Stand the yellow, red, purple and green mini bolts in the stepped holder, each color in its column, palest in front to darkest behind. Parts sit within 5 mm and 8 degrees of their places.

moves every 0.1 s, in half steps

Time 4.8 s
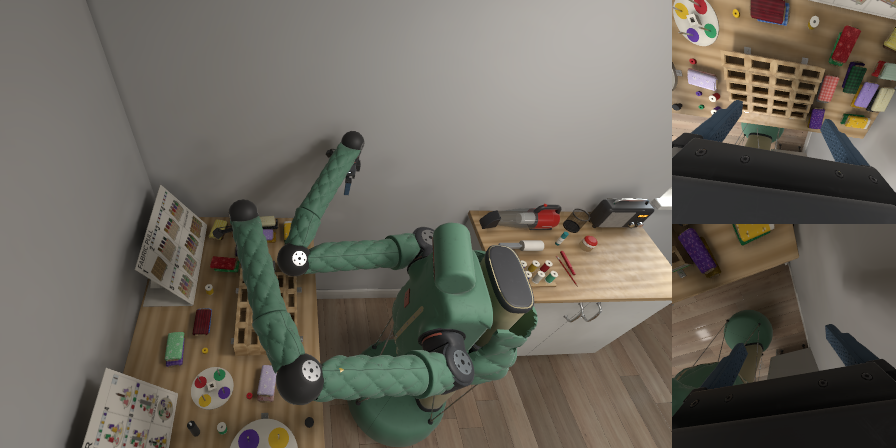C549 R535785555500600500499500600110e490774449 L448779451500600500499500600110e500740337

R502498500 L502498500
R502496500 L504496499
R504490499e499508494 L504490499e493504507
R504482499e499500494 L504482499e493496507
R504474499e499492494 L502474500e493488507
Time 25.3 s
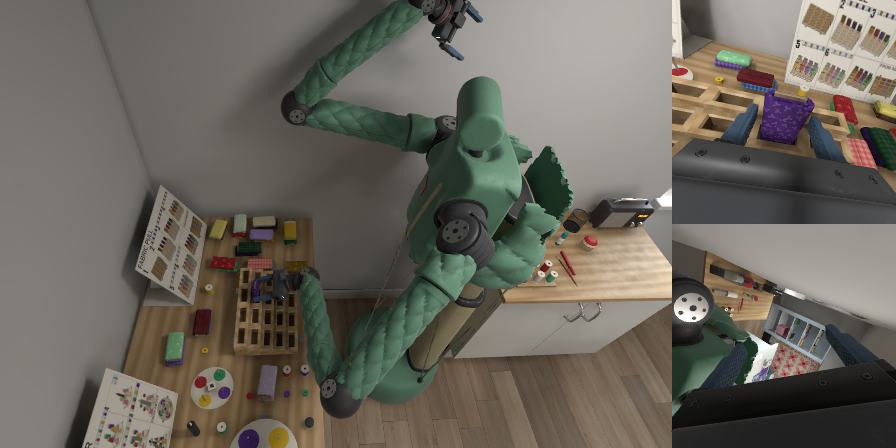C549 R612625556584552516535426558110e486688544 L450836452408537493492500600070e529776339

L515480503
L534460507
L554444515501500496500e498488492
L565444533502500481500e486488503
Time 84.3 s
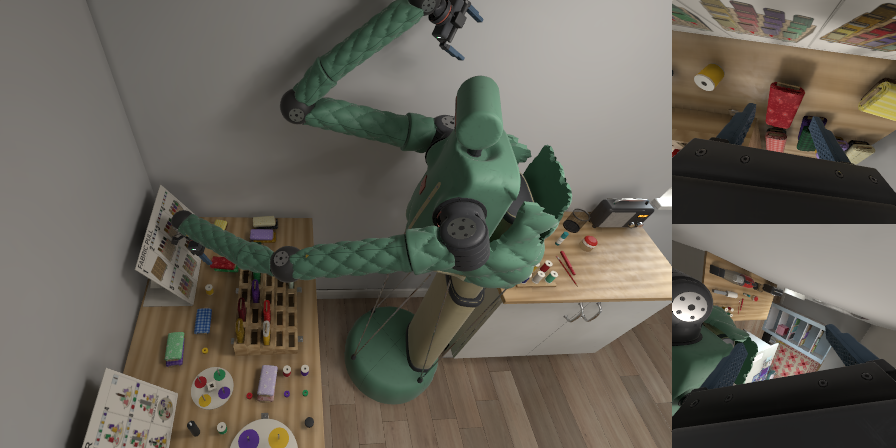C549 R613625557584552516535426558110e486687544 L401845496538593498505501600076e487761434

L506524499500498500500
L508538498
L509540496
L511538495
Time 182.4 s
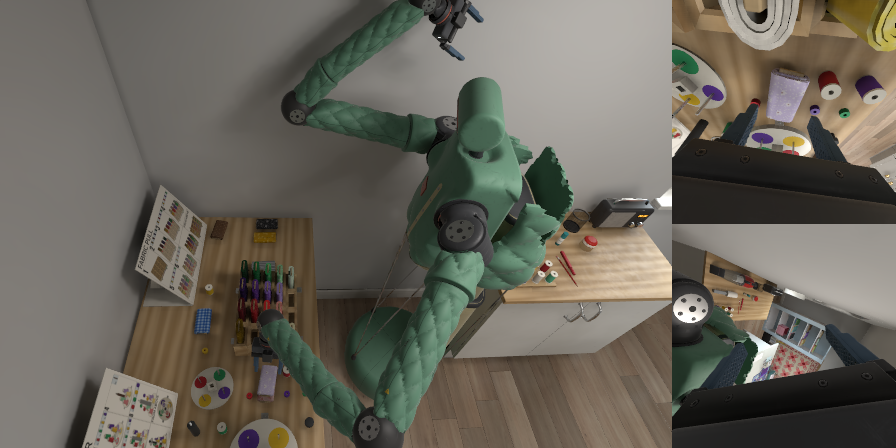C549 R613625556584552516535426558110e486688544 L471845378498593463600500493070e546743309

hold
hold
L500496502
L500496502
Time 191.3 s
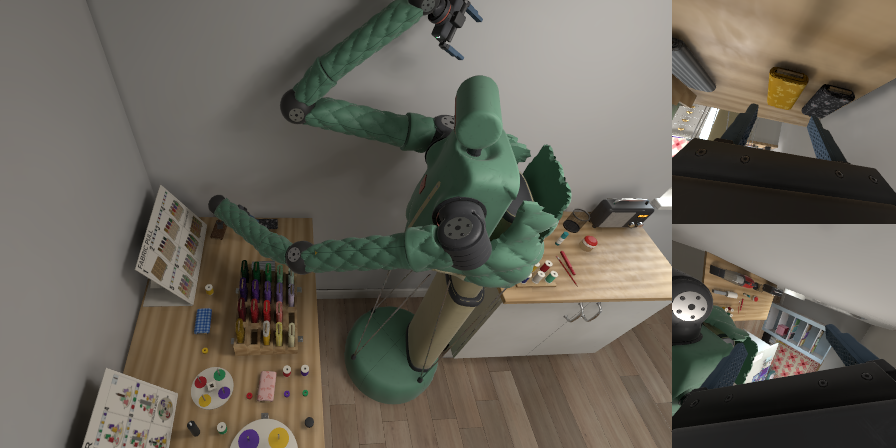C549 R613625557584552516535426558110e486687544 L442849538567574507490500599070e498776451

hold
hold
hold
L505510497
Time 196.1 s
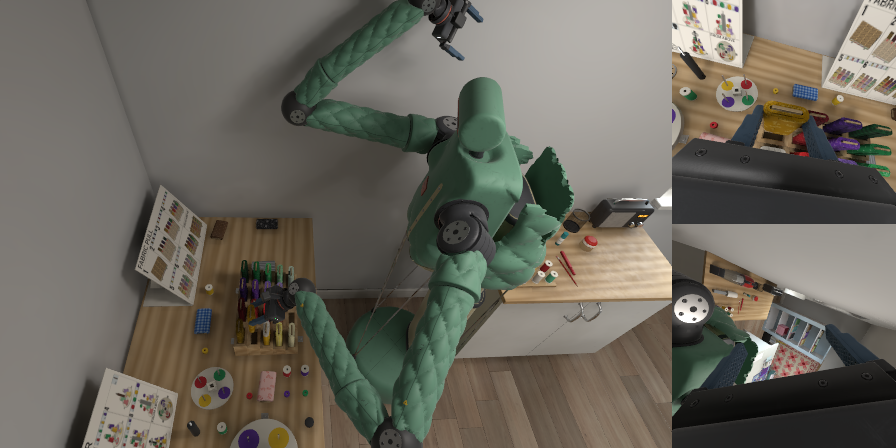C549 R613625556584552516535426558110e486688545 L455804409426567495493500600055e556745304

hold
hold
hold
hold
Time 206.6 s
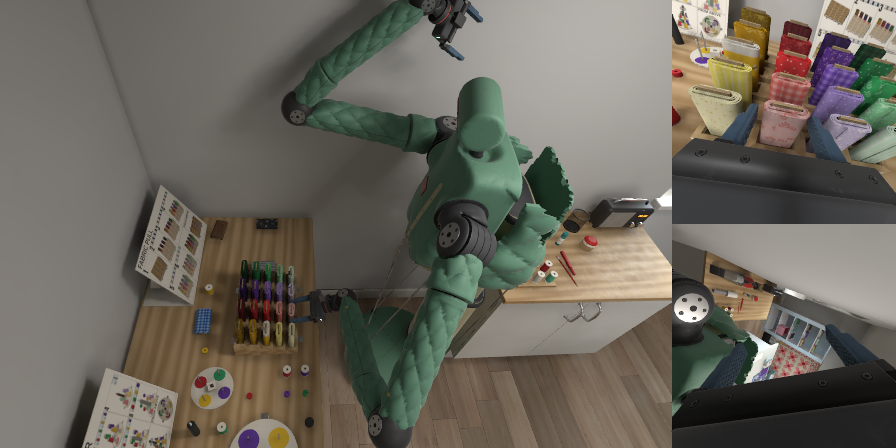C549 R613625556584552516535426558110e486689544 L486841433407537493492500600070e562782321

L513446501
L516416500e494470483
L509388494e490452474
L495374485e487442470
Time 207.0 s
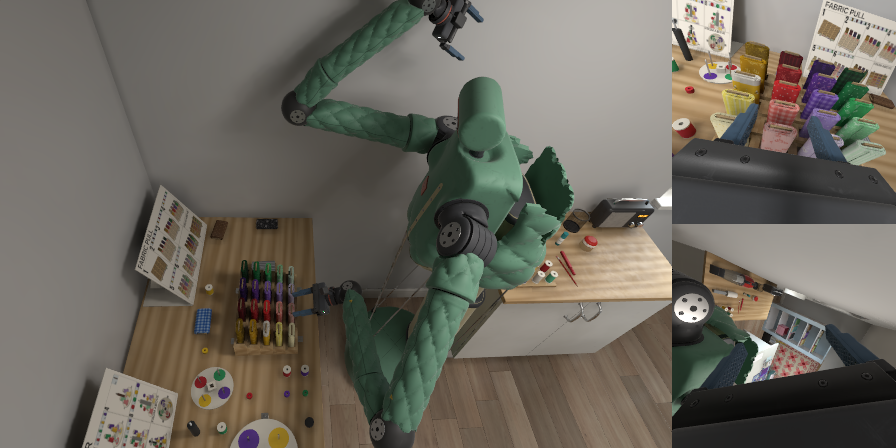C549 R613625556584552516535426558110e486688544 L488823432407537493492500600070e561776317

L471378470e490430463
L450394460e491424459
L438420452
L436448453
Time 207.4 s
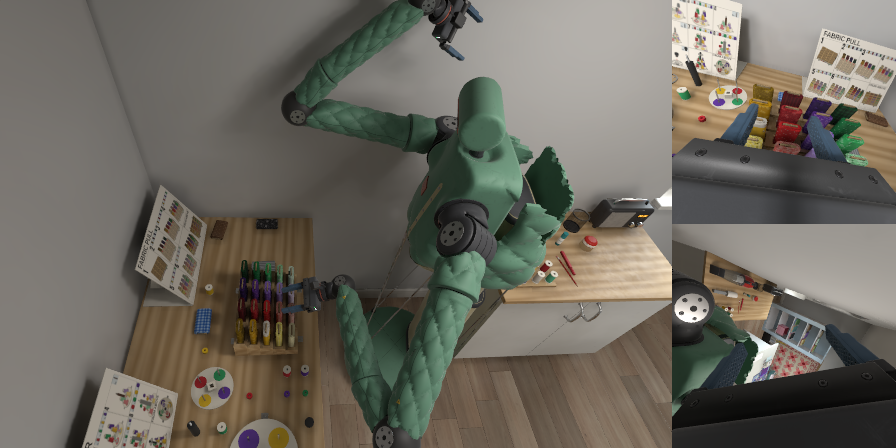C549 R613625556584552516535426558110e486689544 L478804423408537493492500600070e560761309

L456472467
L476486483
L493494495
hold
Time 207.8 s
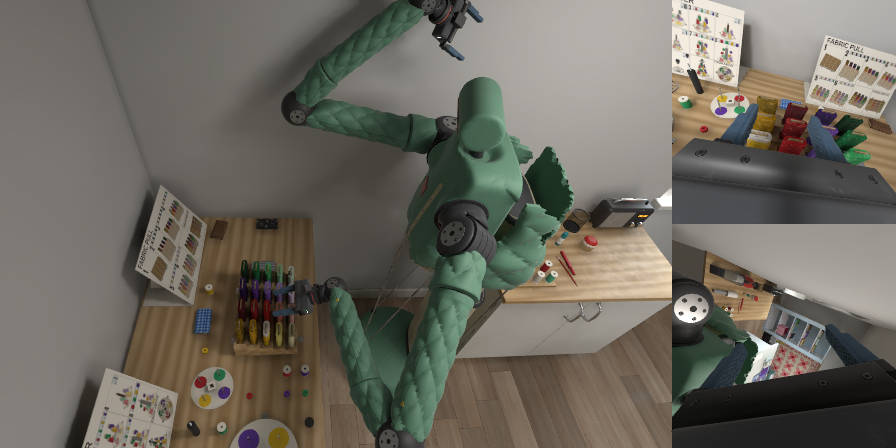C549 R613625556584552516535426558110e486688544 L472801420407537493492500600070e561756307

hold
hold
hold
hold
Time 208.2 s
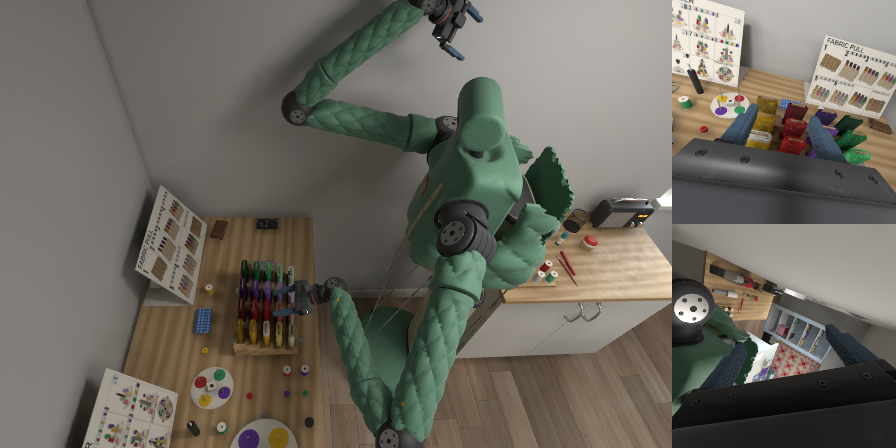C549 R613625556584552516535426558110e486688544 L472801420407537493492500600070e561756307

hold
L502498502
hold
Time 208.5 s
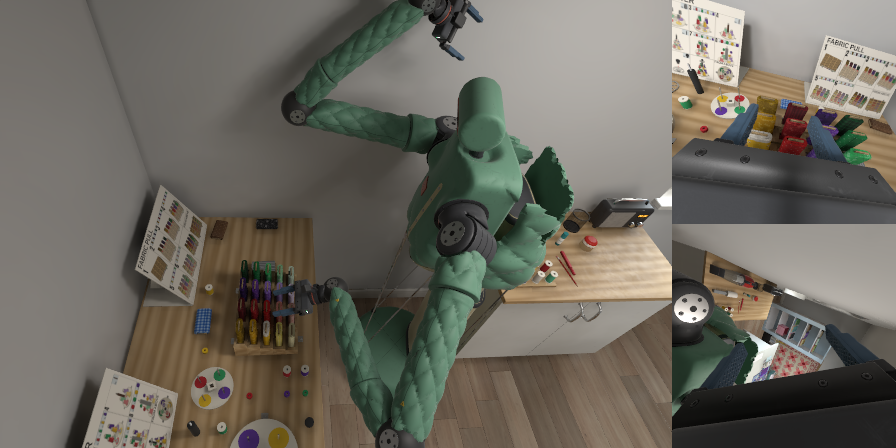C549 R613625556584552516535426558110e486688544 L472802420407537493492500600070e561756307

hold
hold
hold
hold
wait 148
done
